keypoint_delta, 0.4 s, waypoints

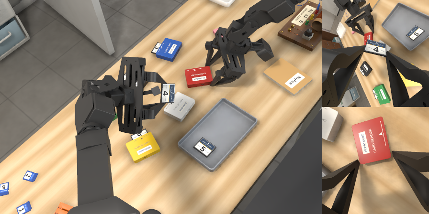R 55 777 633, -46 89 -3, -11 -2 99, 66. L -71 628 468, 51 69 52, -13 66 -74, 42. Camera 790, -9 82 56, 99 11 0

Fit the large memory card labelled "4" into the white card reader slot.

R497475501500497497494497496 L500500500501493507499506493
